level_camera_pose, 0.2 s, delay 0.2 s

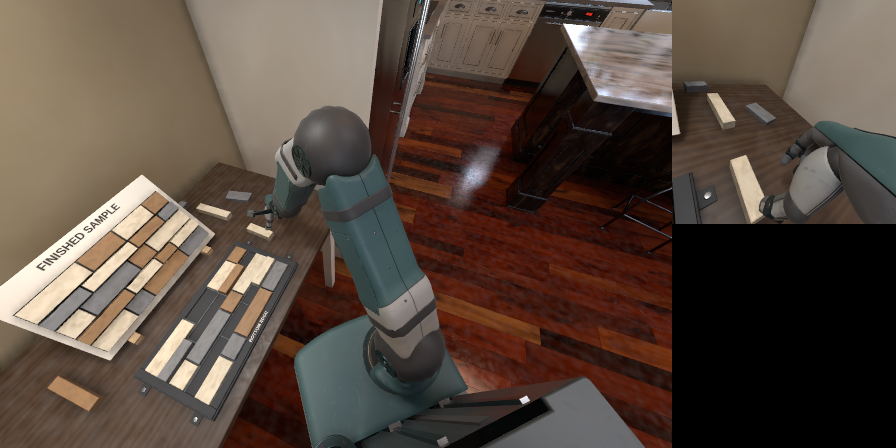R -235 676 530, -36 93 -7, -18 0 98, 30, tips 15 15 124, 15 79 125, 6 43 74. Base. Camera 1573, 0 80 60, 100 0 0
R441669383464593493482500598030t500500500i500500500m500500500 B500500500

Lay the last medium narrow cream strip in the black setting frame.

R433678381459591493482499598030m500501500
